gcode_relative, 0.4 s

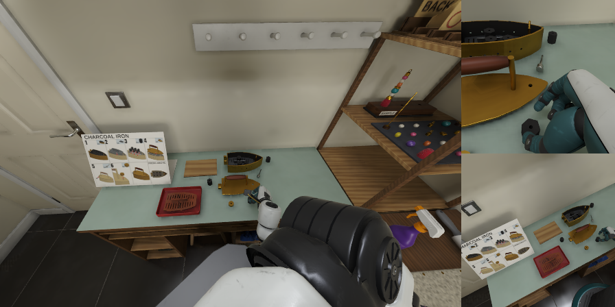R 268 -389 63, 49 10 -87, 28 -96 5, 19, tips 15 23 124, 15 70 125, 7 43 74, -10 40 66, -21 39 60. Base. Camera 49 -58 762, 53 -46 -72, -66 -75 0

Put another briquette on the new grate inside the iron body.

G91 G1 X2.0 Y0.4 Z0.0 A0.0 B0.0 C0.0 S18.6
